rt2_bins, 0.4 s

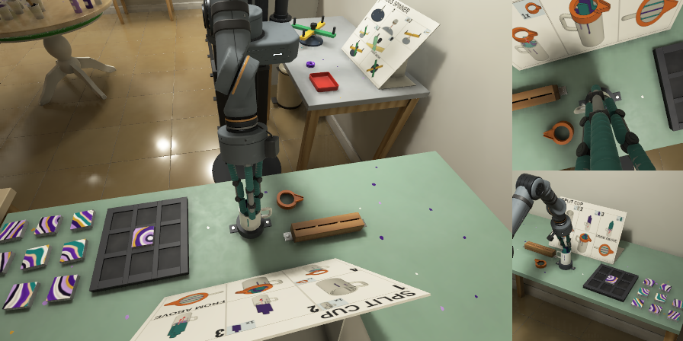R 711 -90 921, 38 1 -92, 46 -87 18, 24. Camera 1018 -137 1427, -63 12 -76, 19 98 0

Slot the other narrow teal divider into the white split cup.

0 128 128 128 128 128 128 127
